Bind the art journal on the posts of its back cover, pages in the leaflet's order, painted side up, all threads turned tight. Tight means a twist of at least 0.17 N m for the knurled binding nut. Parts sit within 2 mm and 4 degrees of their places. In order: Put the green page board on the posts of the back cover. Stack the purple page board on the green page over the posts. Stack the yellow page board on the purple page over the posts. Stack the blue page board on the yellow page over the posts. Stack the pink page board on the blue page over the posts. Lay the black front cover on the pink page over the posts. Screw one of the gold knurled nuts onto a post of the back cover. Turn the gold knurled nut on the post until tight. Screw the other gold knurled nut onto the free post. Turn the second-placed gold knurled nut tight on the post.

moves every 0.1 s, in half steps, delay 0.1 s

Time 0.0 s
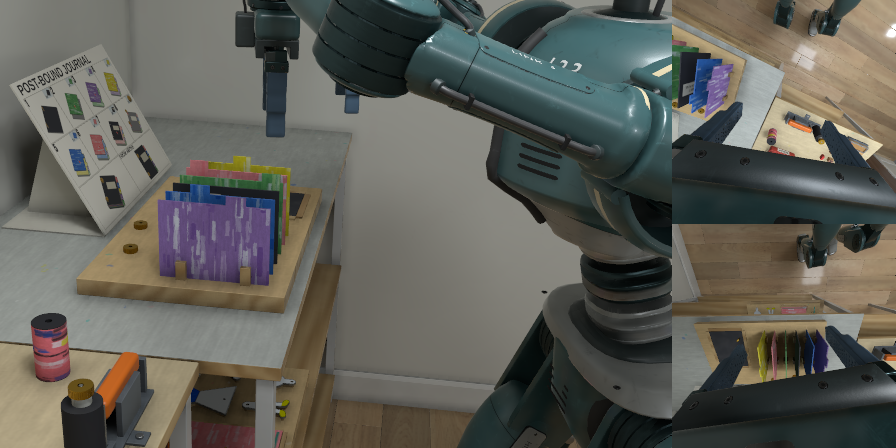C521 R507569558500600500511500401110e554545608 L484558481500600500513500401110e510520413

hold
B499499499
B498495497
B495489494
B493484490
B490479487
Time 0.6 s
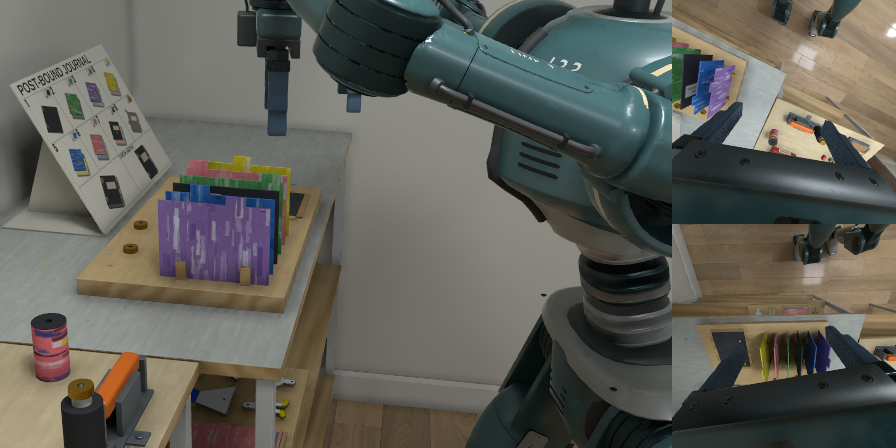C521 R508569560500600500510500401110e556545611 L485559483500600500512500401110e510520416

B488474485
B487470483
B485468480
B484466478
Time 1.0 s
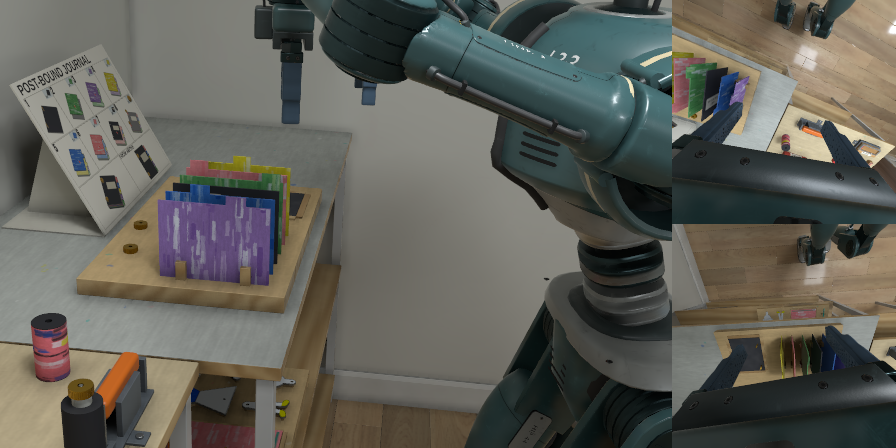C521 R517569577500600500505500400110e569545626 L490558501500600500507500400110e511521435

B483463478
B482462477
B482462477
B482463477
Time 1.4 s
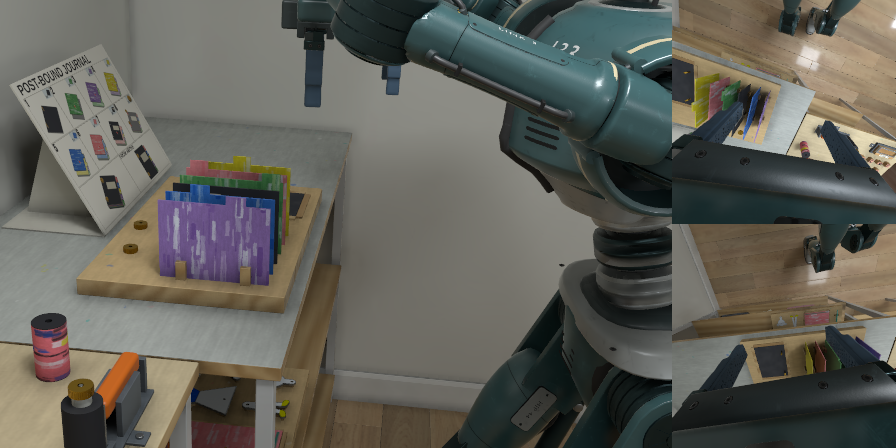C521 R527569595500600499500499400110e580545639 L496559521500600500501500400110e513520451

B484464478
B484466479
B486469481
B487473484
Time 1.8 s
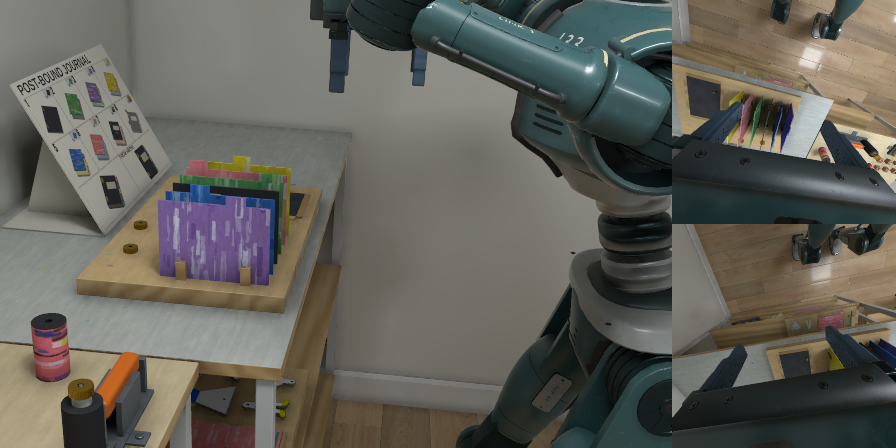C521 R542569617500600499492499400110e600545659 L506559546500600500494500400110e518520476

B489477486
B491482489
B494486492
B497491495
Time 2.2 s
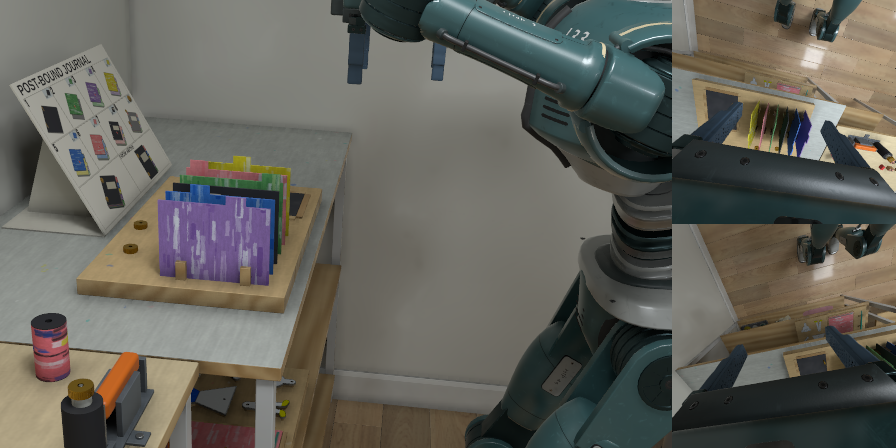C521 R551569628500600499489499401110e609545667 L512558558500600500490500400110e521520487

hold
hold
hold
hold
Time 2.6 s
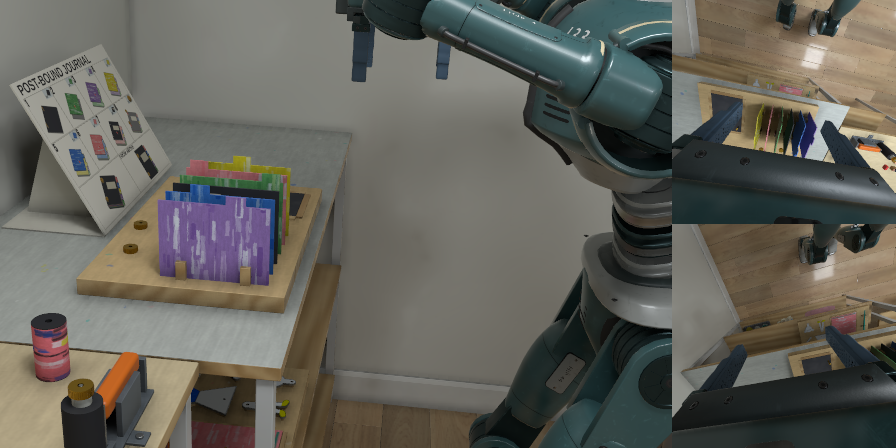C521 R552569630500600499488499401110e610545668 L512559560500600500490500401110e522520488

hold
R500502500 L500502500
R500510500e500510500 L500510500e500510500
R500524500e500526500 L500524500e500524500
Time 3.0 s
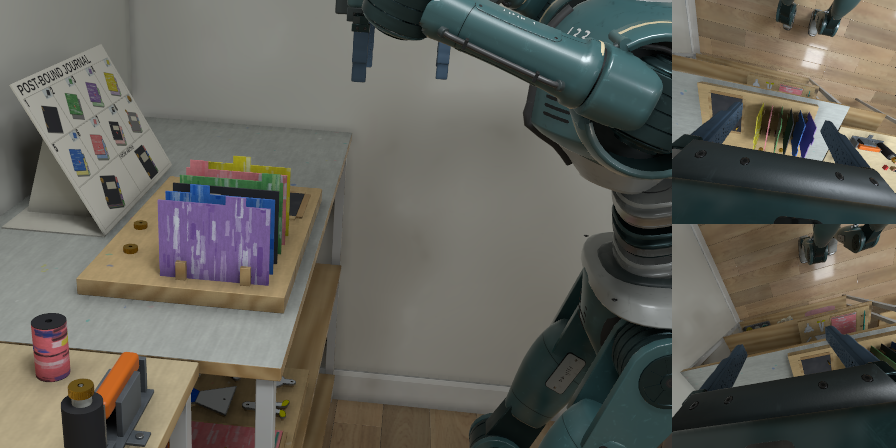C521 R552570630500600499488499401110e610545668 L512559560500600500490500401110e521521488

R500540500e503534500 L500540500e500538500
R500552500e510532500 L500552500e498546499
R500550500e510534500 L500550500e498548499
R502546501e506538499 L500546500e500546500
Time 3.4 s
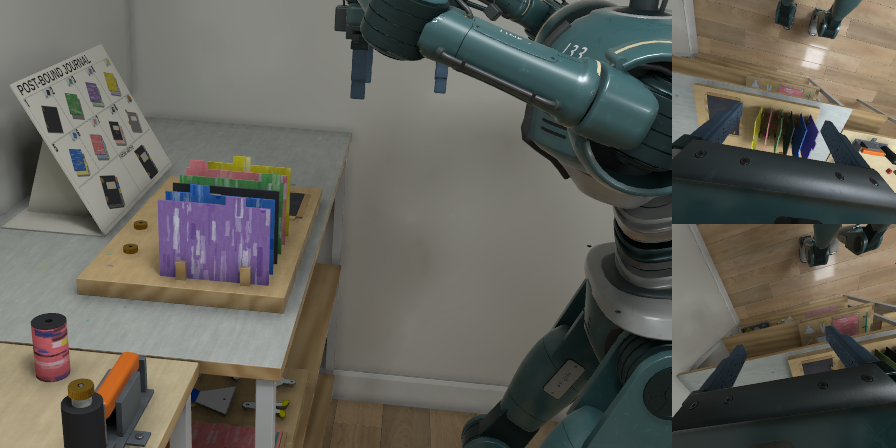C521 R552579630500600500488500401110e611552668 L512568560500600500490500401110e521530488

R500544500e500544500 L500542500e500544500
R500542500e497546500 L500542500e500542500
R500542500e497546500 L500540500e500542500
R500540500e497546500 L500540500e500542500
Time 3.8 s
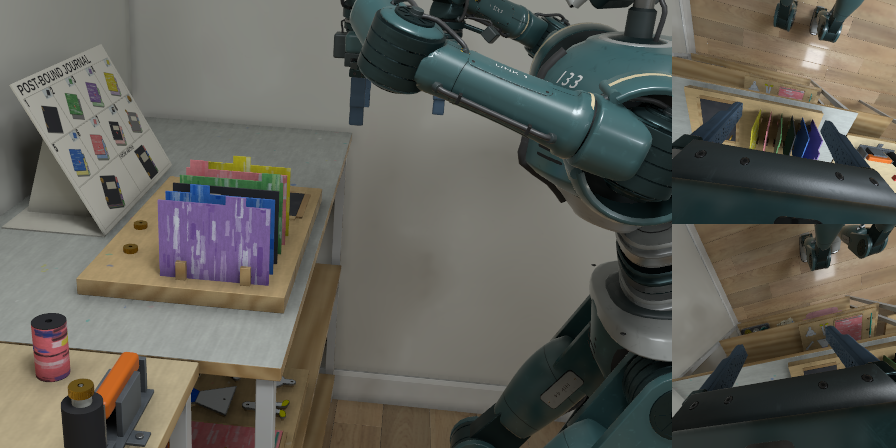C521 R552587630500600500488500401110e611559668 L512576560500600500490500401110e521537488

R500532500e492550501 L500534500e502538501
R500520500e489542502 L500520500e503524502
Re493520500
hold
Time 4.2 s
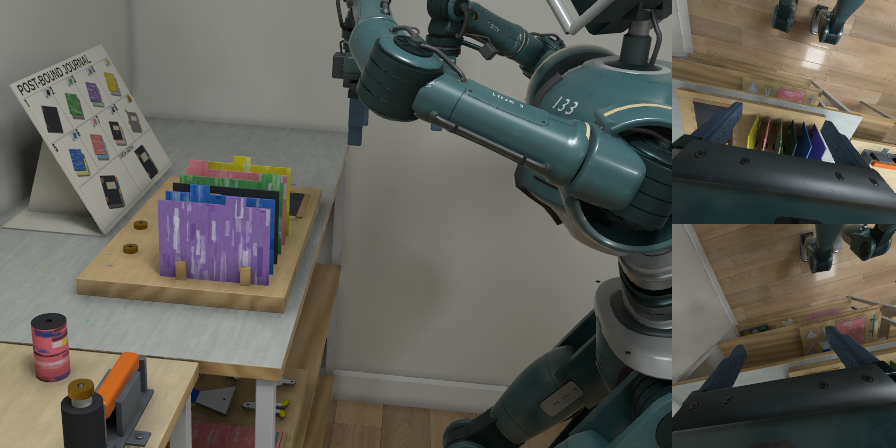C521 R552594630500600499488499401110e610569668 L512583560500600500490500401110e522545488

L500500500
hold
hold
E510497
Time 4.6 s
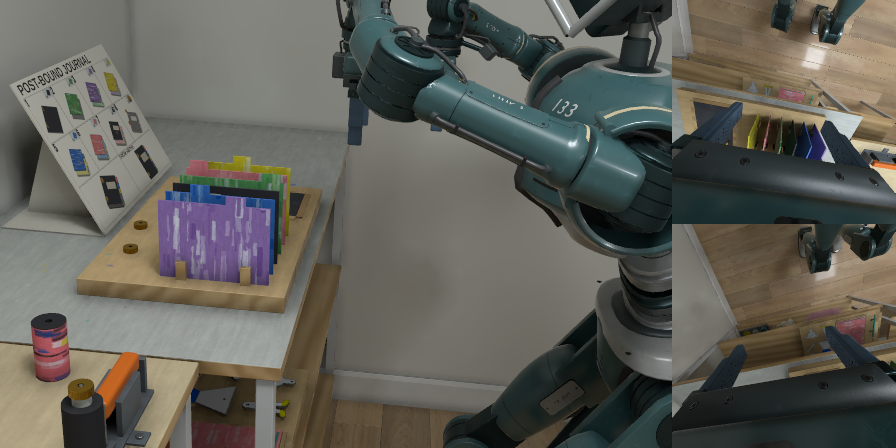C521 R552594630500600499488499401110e610569668 L512583560500600500490500401110e522545488

E536491
E569482
E596475
E605472
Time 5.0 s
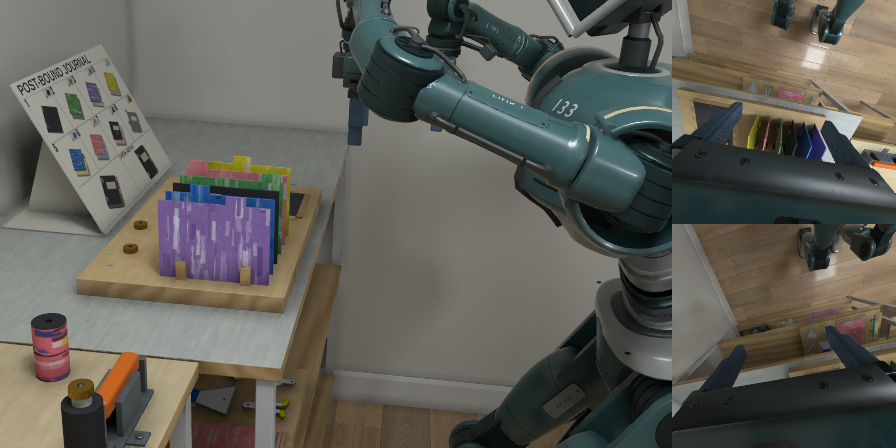C521 R552594630500600500488500401110e610569668 L512583560500600500490500401110e522545488

E593475
E563483
hold
hold
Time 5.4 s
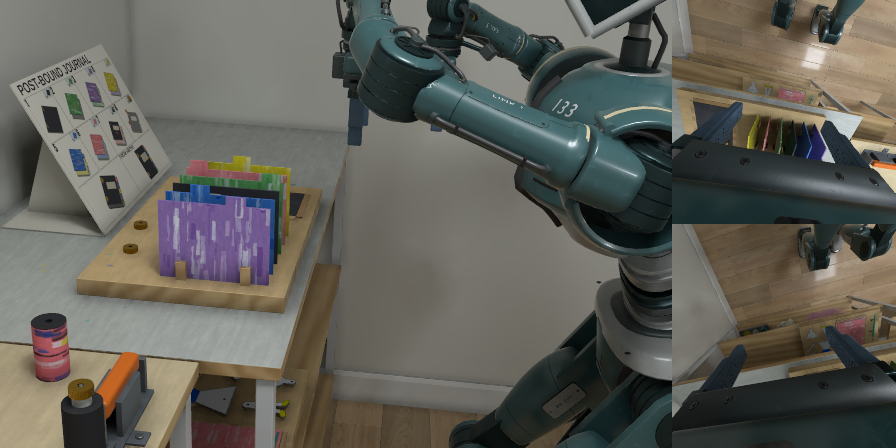C521 R552594630500600500488500401110e610569668 L512583560500600500490500401110e522545488

hold
hold
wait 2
R495492481493516505496 L504504481
R487484460487534510487 L506506459
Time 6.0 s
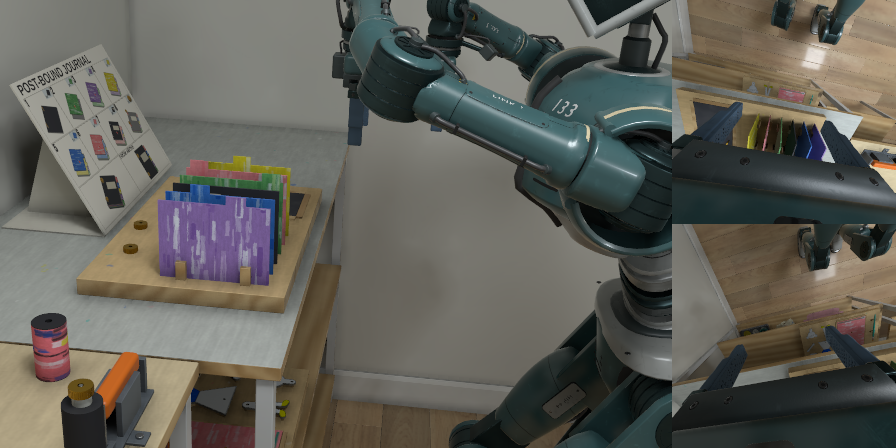C521 R552594630500600500488500401110e610569668 L512583560500600500490500401110e522545488

R477472436477554513500 L508508432
R473466420467566515491e463518497 L510510415e501490409
R470462411460572513500e464508497 L511512408e507486403
R469460409457574510490e457510495 L513510405499500498500e510498404
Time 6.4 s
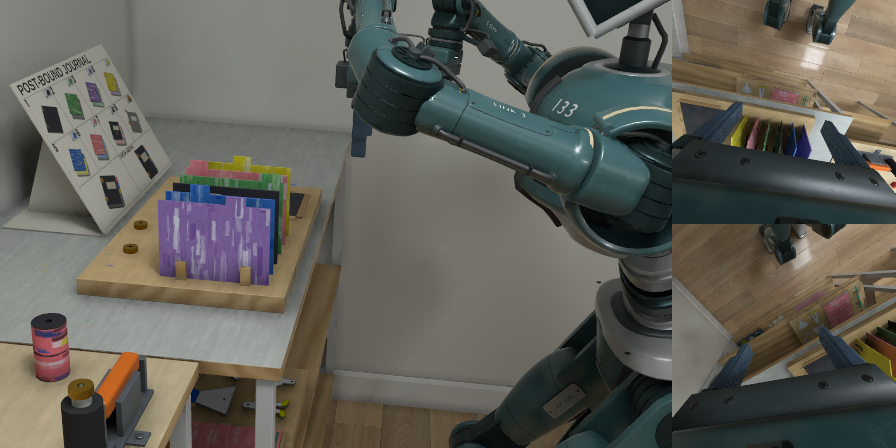C521 R548588618489598486456483412089e603574668 L514584548499600500490500401110e521545475

R459462406455572507500e436518490 L513512407e511512408
R449466408456570502489e423518485 L511512408
R437472411459570499500 L511512408
R427480417462570496490 L511512408
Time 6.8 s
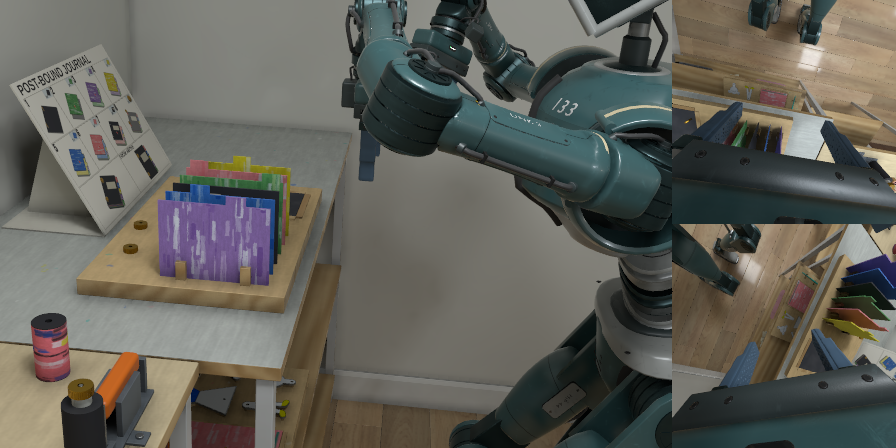C521 R538580597470589466419457460069e585577664 L517587526499600500490500401110e524547450

R417490423467572491500 L513512405
R410498434473572487493 L511512408
R404506445479572485500 L511512408
R401514455481574484493 L511512408501500497500
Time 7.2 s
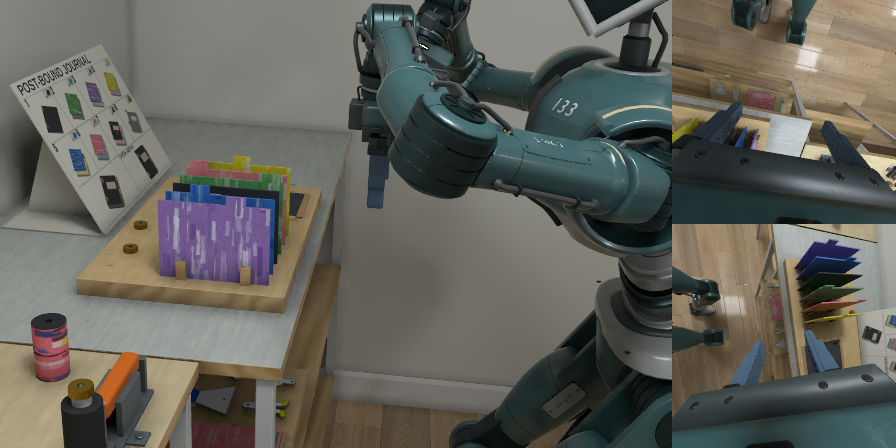C521 R520578581458584466409460514053e563578654 L519590506499600500490500401110e533552432

R399520462483574483500 L511512408
R398524464485576484493e430488435 L512512410500500500500
R397524467484576487500e439484436 L512512410
R398524469485576489494e444490432 L511512408500500500500
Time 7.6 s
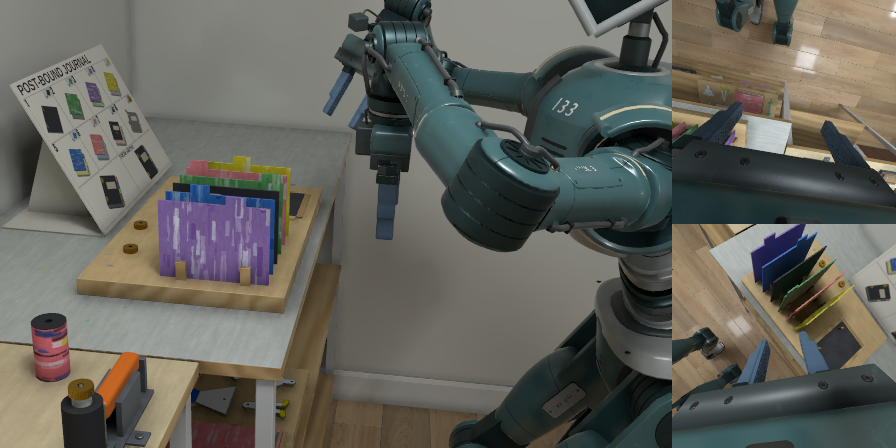C521 R500582572453586480426475563039e548575640 L522592487500600500490500401110e546558416

R397524467484578491500 L510510410
R399524466483578496495 L509510417
R410522473482576498500 L508508437
R424518480480572499500 L505506457500500500500
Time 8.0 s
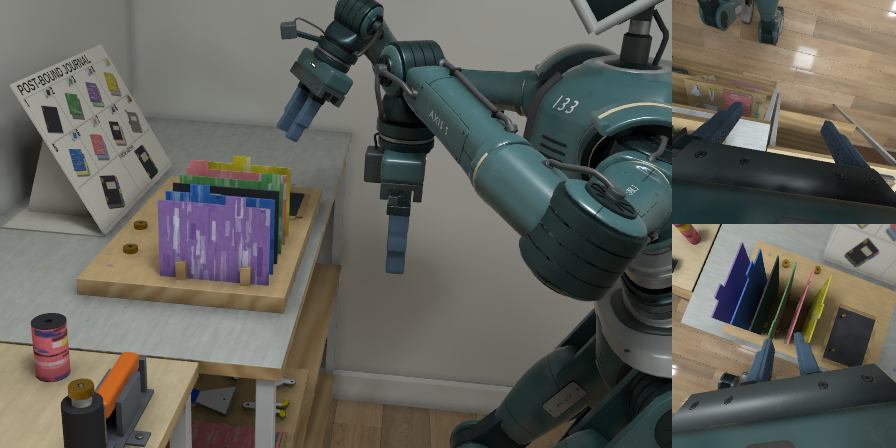C521 R479586565451587496470487594028e537574623 L524594468500600500490500400110e561562406

R446514487481560501500 L502502478
R465510492484546502500 L501502491
R480508499490526502500 L501500497
R492504501
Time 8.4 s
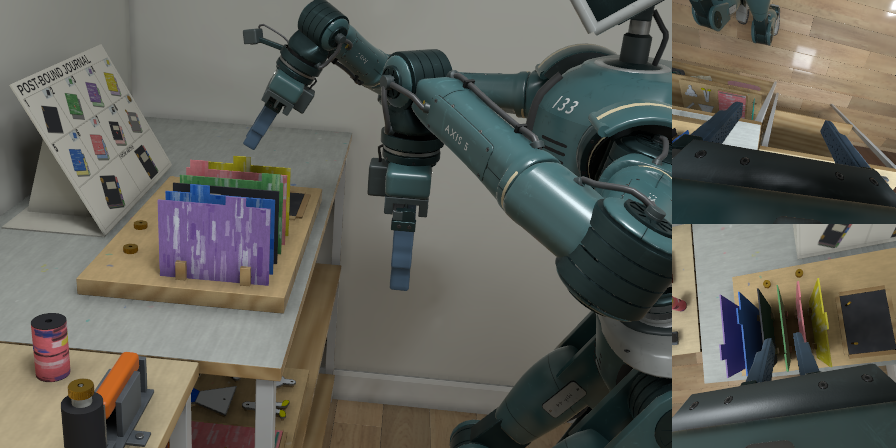C521 R469588562451587504506498600028e534574616 L525595464500600500490500401110e564563405

hold
hold
hold
R483514500
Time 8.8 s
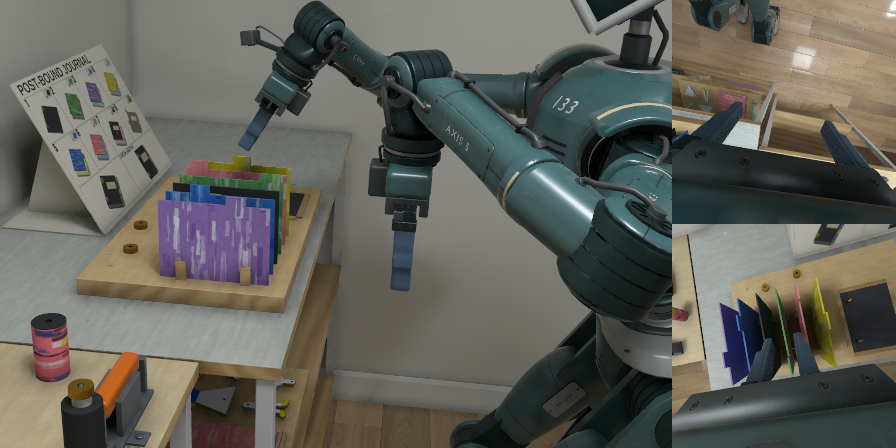C521 R468589561450587505510500600028e534574615 L525595464500600500490500401110e564563405

R469528497500502500500
R469548497
R476558499
R486562501
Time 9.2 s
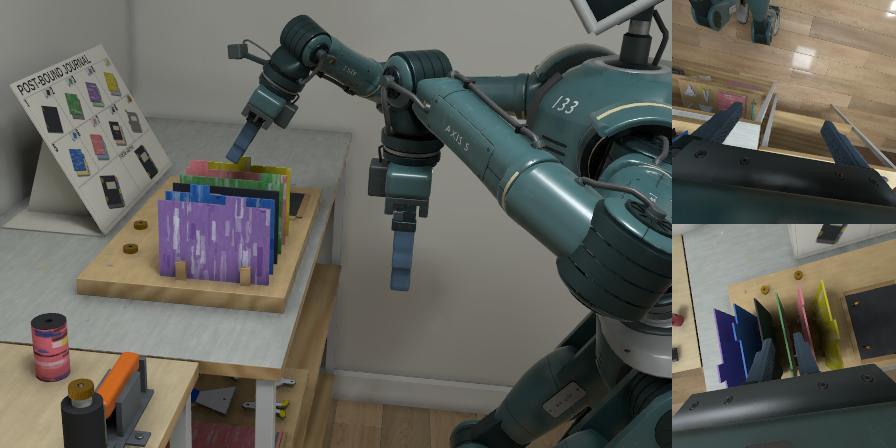C521 R462598561451587505510500599028e534578613 L525595464500600500490500401110e564563405

R492558501
R496552500
R496544500
R496532501
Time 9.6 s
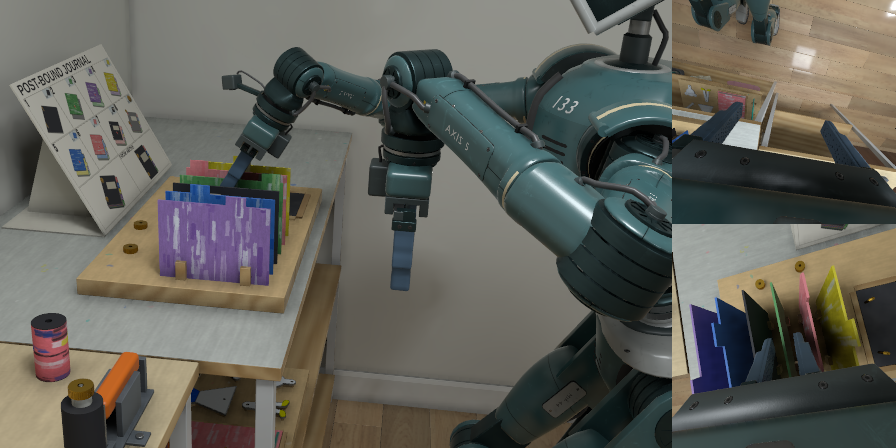C521 R461608561450587505510500599028e535583614 L525595464500600500490500401110e564563405

R498520501
R498508501
R500504500
hold
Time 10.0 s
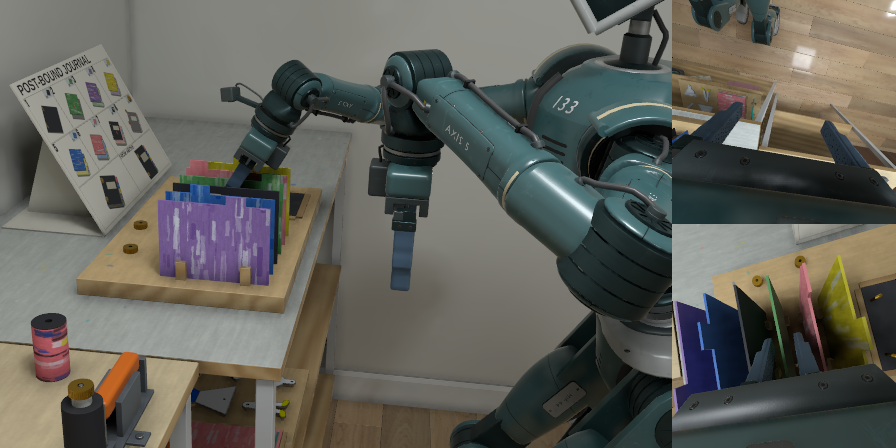C521 R461611561450587505510500599028e535585614 L525595464500600500490500401110e564563405

R500500500
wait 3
R500500500500500500472
hold
hold
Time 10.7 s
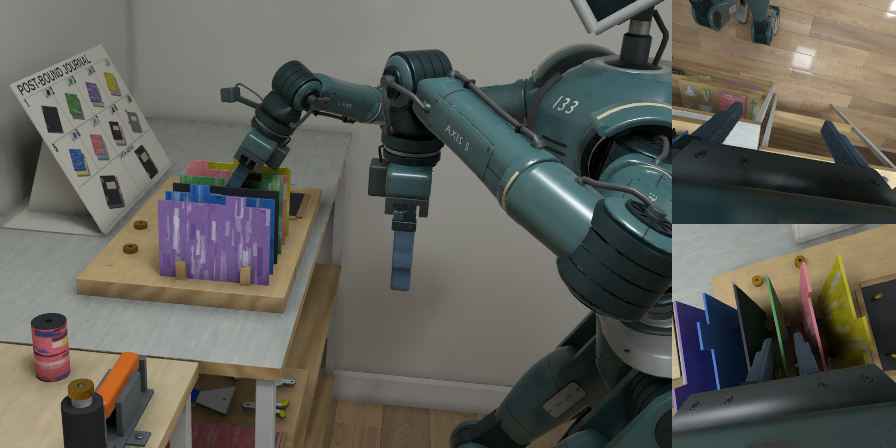C521 R461611561450587505510500599019e535585614 L525595464500600500490500401110e564563405

hold
hold
hold
hold
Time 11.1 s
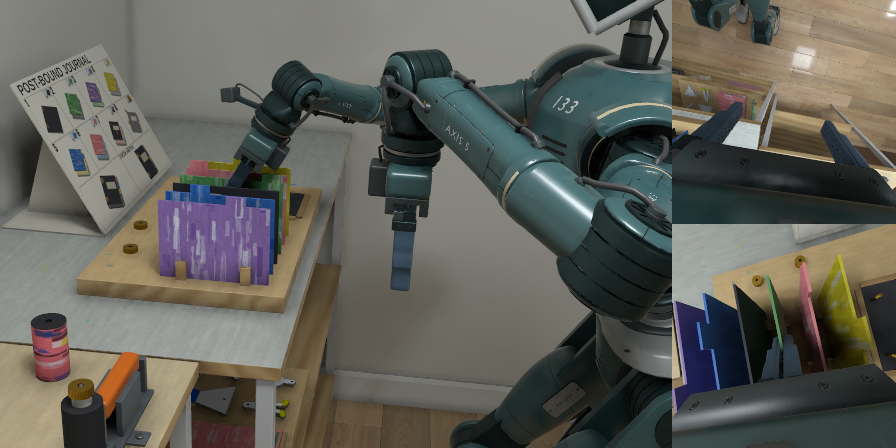C521 R461611561450587505510500599002e535585614 L525595464500600500490500401110e564563405

hold
R500478500
R500452500
R499420503494500500500
R501402508487500501500
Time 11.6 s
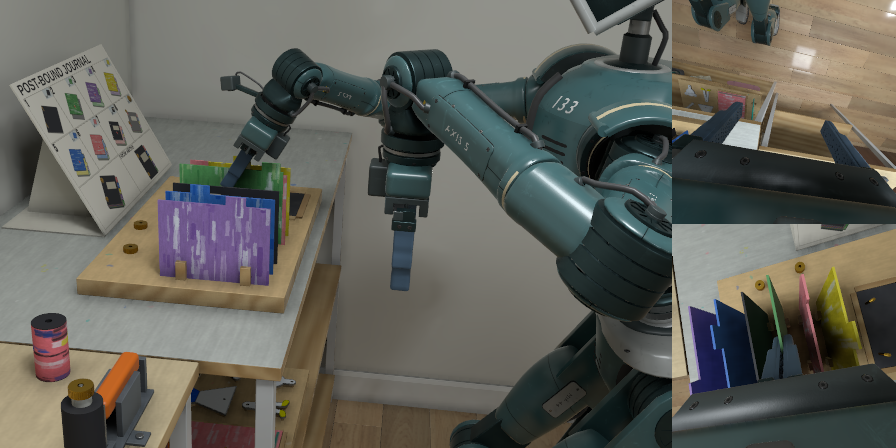C521 R461603562450587504510501599002e534580614 L525595464500600500490500401110e564563405

R501392514479500502500
R502394521471500503500
R503402529467500504500
R504412537465500505500e514494535
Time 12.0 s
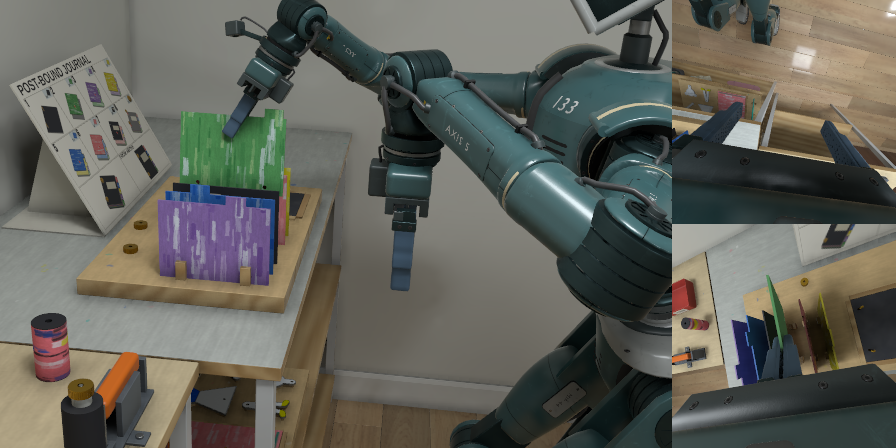C521 R461581566449585488510520597002e535573619 L525595464500600500490500401110e564563405

R504440548463500504500
R504468561463500504500
R506492571461500504500
R508506576461500504500
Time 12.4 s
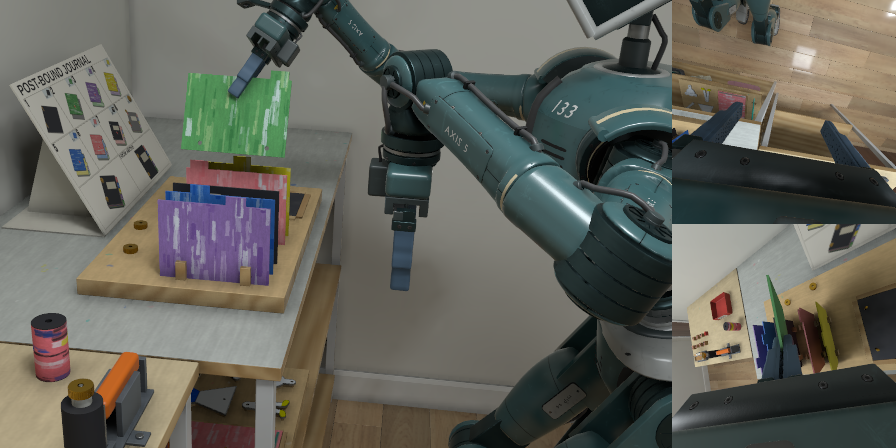C521 R462572576447578468509543590002e538575626 L525595464500600500490500400110e564564405

R508516576463500504500
R507518574463500504500
R507520572463500504500
R507522574463500504500
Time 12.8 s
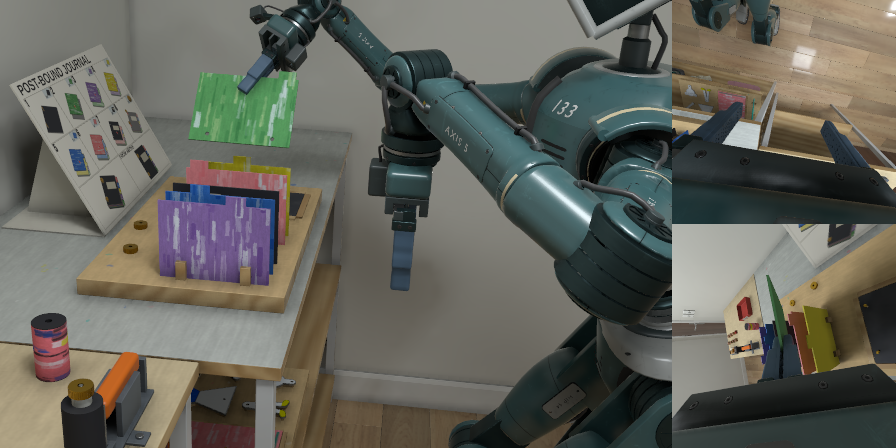C521 R464575591445565448508567574002e548586638 L525595464500600500490500400110e564564405

R507528572463500504500
R507534572463500504500
R506548571463500504500
R507564568465500503500
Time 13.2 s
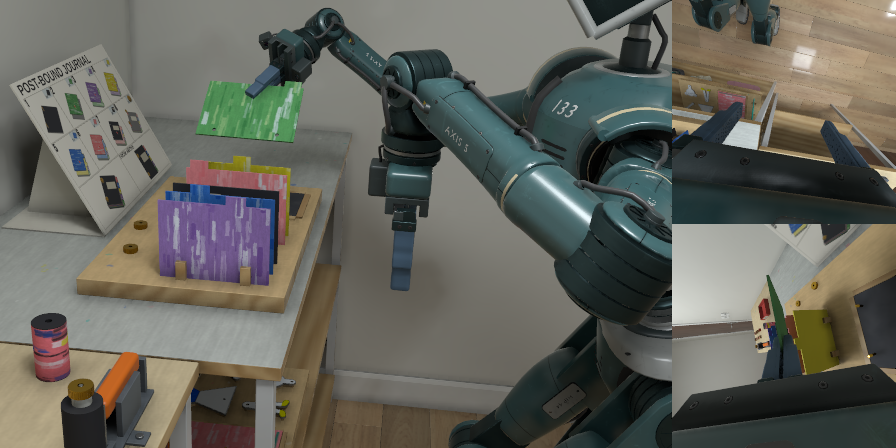C521 R465582607443547432505584553002e559596645 L525595464500600500490500400110e564564405

R506578560469500503500
R505586552474500504500e530552488
R503592546477500502500e521546481
R504594543479500502500e514538482
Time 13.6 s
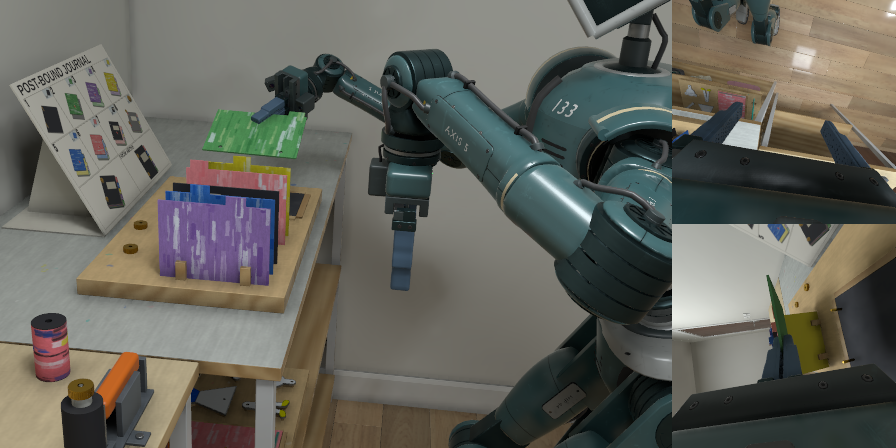C521 R467601620442527423503595532002e568609644 L525595464500600500490500400110e564564405

R504584537483502500500e509530484
R501572525487500501500
R501550513494500500500
R499528503
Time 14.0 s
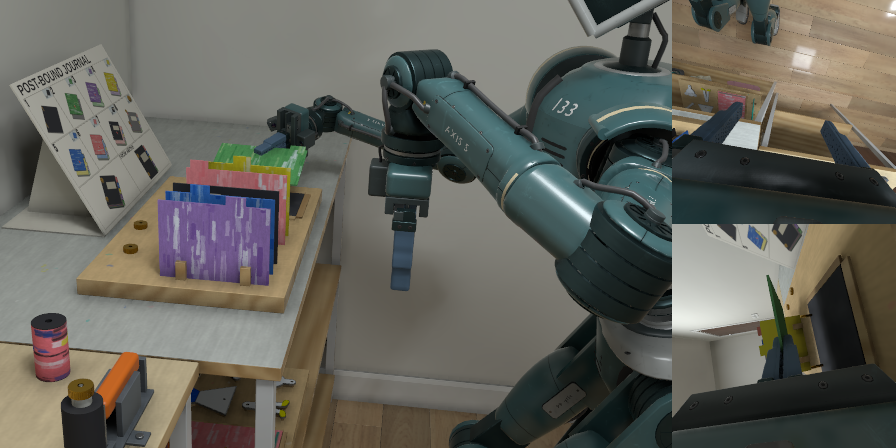C521 R467616626442519421502598522002e568614641 L525595464500600500490500400110e564564405

R500512500
R500506500
hold
hold
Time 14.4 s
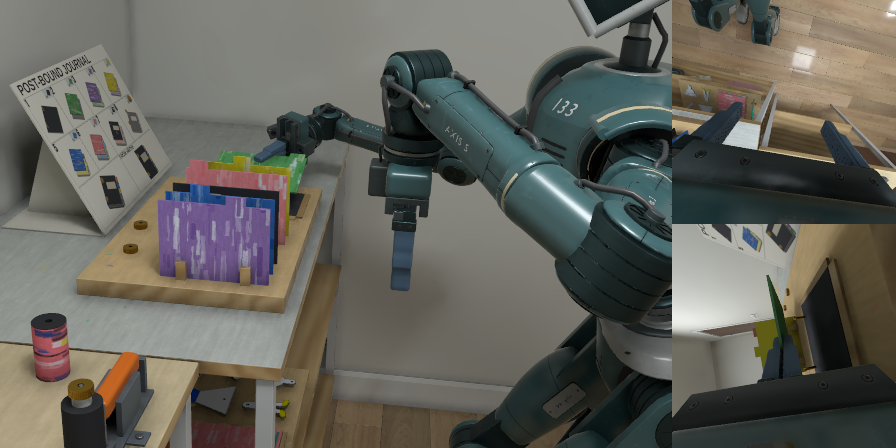C521 R467618626442520421502597522002e569614641 L525595464500600500490500400110e564564405

hold
R499504498
R497512499500498500500
R497518499499498498500
R497520499
R499518498
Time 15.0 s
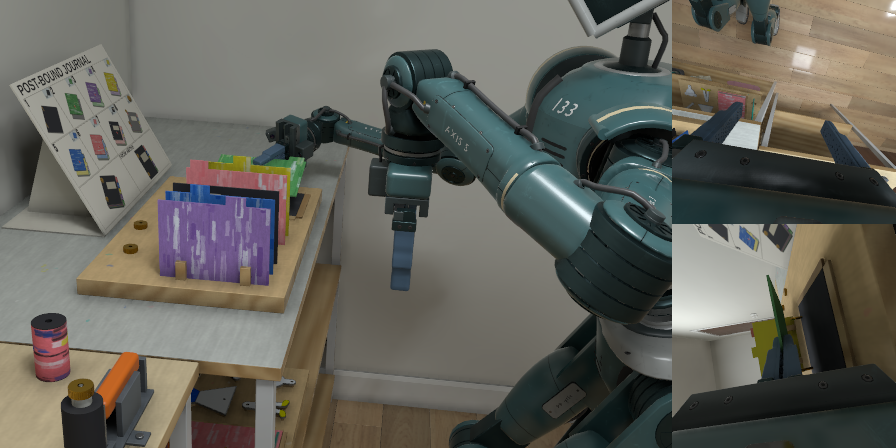C521 R467620626442520421503597522002e568614640 L525595464500600500490500400110e564564405

R500516500
R500514500
R500514500
R500514500
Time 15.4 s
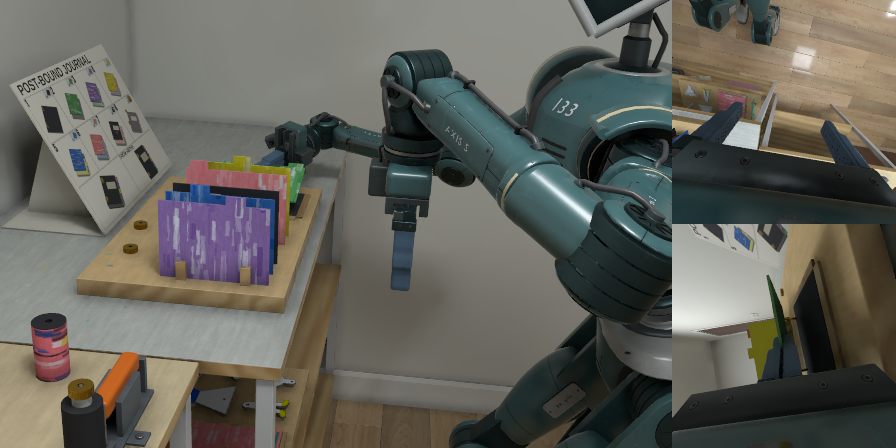C521 R467623625443519420502598521002e567615639 L525595464500600500490500401110e564564405

hold
R499502503
hold
R501500502500500500500
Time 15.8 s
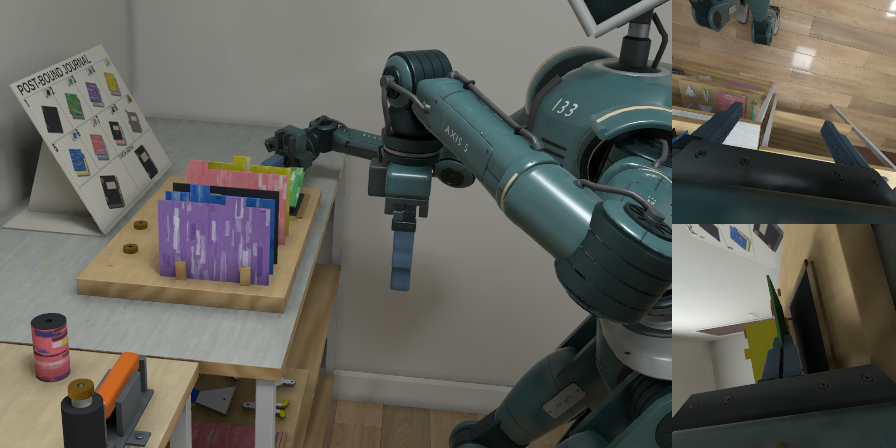C521 R467625625443520420503597522002e567615639 L525595464500600500490500400110e564564405

hold
hold
R500504500506500500500
R499508498513500499500
R499508498514500499500
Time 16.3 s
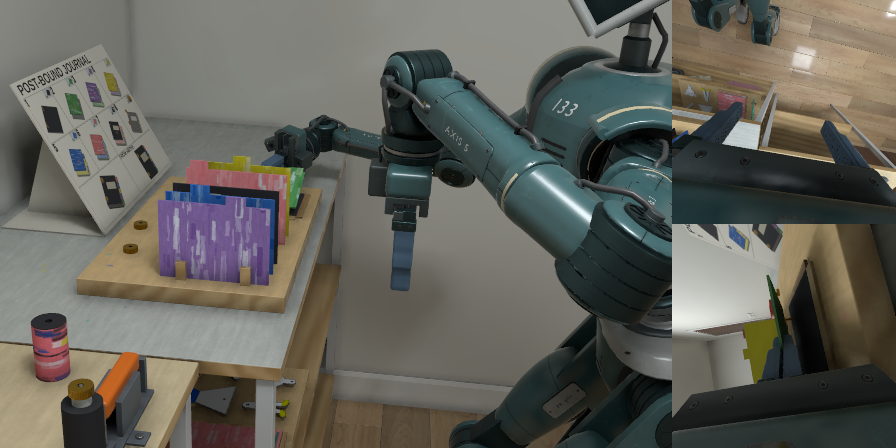C521 R467626625443523421503596526002e567615639 L525595464500600500490500400110e564564405

R499508498513500499512
R500506500508500499500
hold
hold
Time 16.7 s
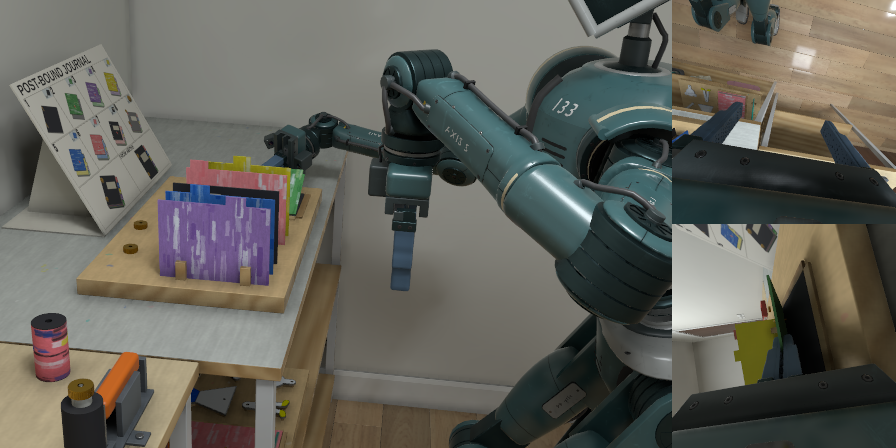C521 R467626625443528423504595532002e568615640 L525595464500600500490500400110e564564405

hold
hold
hold
hold
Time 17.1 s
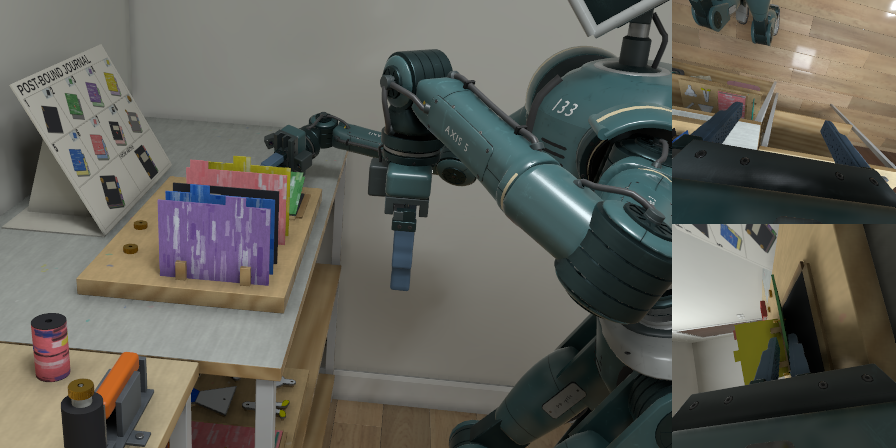C521 R467627625443528423504595532014e568615640 L525595464500600500490500401110e564564405

R500500500502500499500
R500502506508500499500
R501506514517500500500
R503508525527500498503
R506510532535500497505
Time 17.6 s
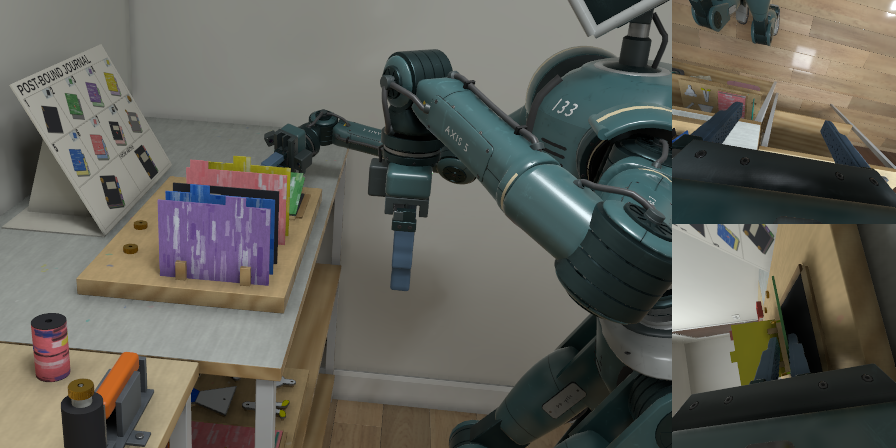C521 R467628627443535425504592540014e569613642 L525595464500600500490500400110e564564405

R507506547537500496500
R511500556537500496503
R512474542537500496500
R515452518539498496503
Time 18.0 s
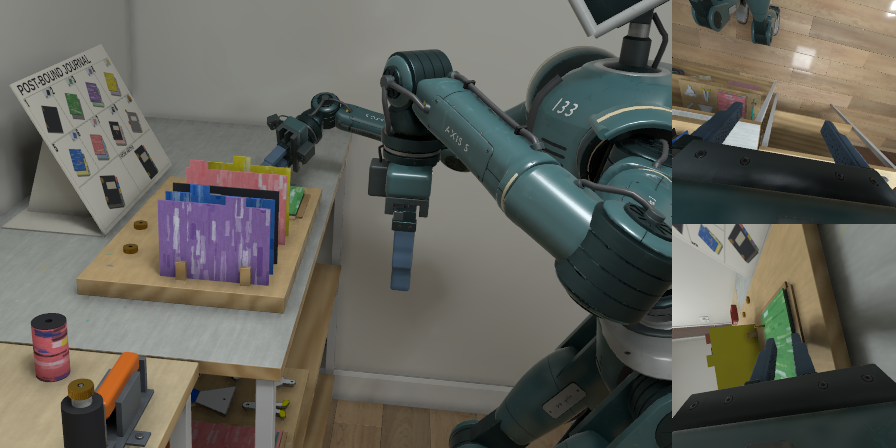C521 R469628637445555438506578563022e570607648 L525595464500600500490500401110e564564405

R513434489540498497500
R509430469540500497500
R504434445537500496500e487474505
R501442425535500495500e469478493
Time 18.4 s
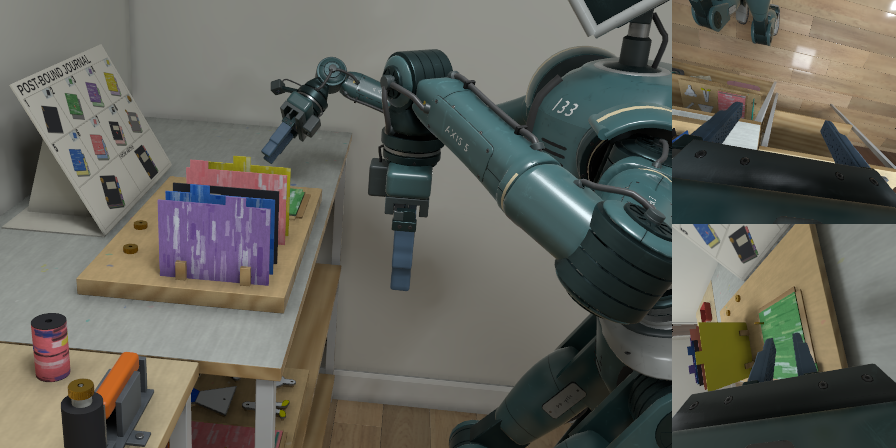C521 R471614634446572456508556582025e571600652 L525595464500600500490500400110e564564405

R495452410533500496500e459482482
R493458404532500498500
R492462402530500499500
R491464400529500497500
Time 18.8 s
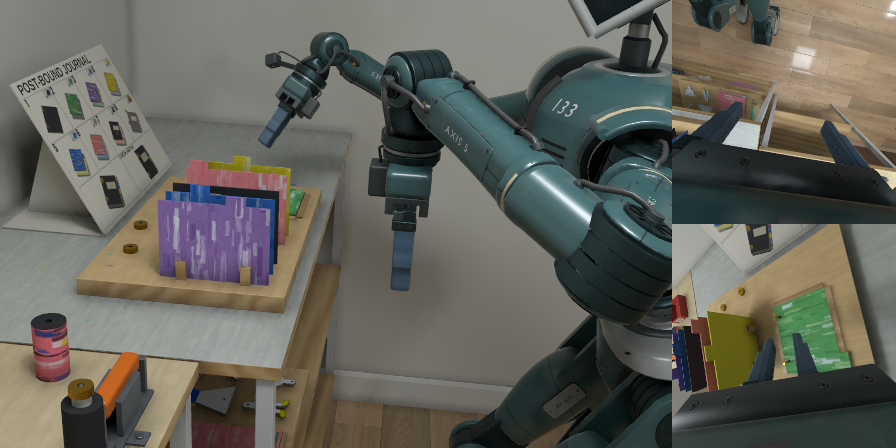C521 R470605618448581472509538592025e564597649 L525595464500600500490500400110e564564405

R491462400529500497500
R490462403529500497500
R491466399526500496500
R488476397520500497500
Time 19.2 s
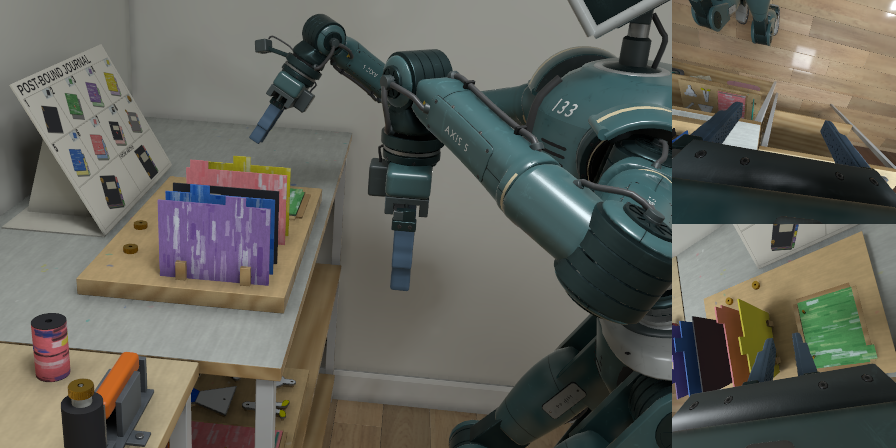C521 R468596595449586493510514599025e546588635 L525595464500600500490500400110e564564405

R489486393514500499500
R488492391508500499500
R485496390504500500500
R484500388
